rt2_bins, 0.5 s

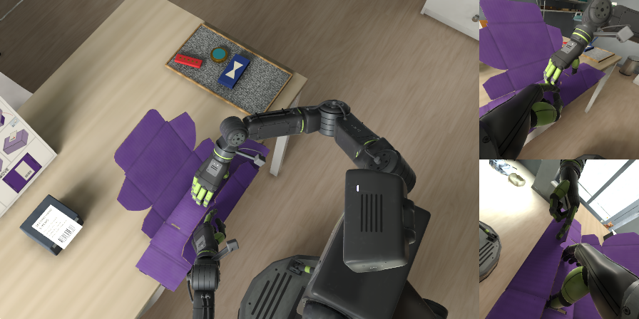R 449 -105 796, 2 1 -100, 12 99 2, 87, tips 15 -4 124, 21 98 125, 4 98 125, -12 99 122, -27 95 107. L 358 3 822, -29 -55 -78, -89 45 1, 0, tips 32 -78 94, 30 -112 121, 5 -40 64, -10 -38 58, -22 -37 55. Base. Camera 159 422 2306, 16 -39 -91, -89 -46 4

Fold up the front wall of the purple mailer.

0 128 128 128 128 128 128 25 128 128 128 128 128 128 128 128 128 128 128 128 128 128 128 109 145 143 103 132 133 255 128 128 128 127 128 128 128 128 128 128 128 128 128 128 128 128 128 128
